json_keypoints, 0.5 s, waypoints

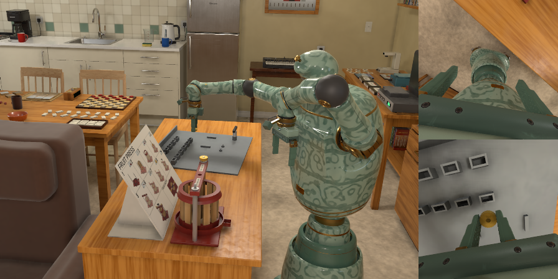R 377 -705 88, 1 1 -100, -51 -86 -1, 29. L 285 70 227, 0 0 -100, 0 -100 0, 110. Base. Camera 1031 1363 832, -31 -88 -35, -94 33 2
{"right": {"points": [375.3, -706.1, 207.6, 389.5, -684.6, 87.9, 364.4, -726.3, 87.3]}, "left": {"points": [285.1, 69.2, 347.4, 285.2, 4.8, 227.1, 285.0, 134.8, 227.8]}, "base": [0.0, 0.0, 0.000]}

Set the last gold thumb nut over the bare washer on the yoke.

{"right": {"points": [378.0, -702.9, 208.2, 385.0, -695.0, 88.2, 374.4, -712.4, 88.2]}, "left": {"points": [287.7, 72.4, 346.4, 287.7, 7.4, 226.4, 287.5, 137.4, 226.5]}, "base": [42.4, 45.8, 0.143]}
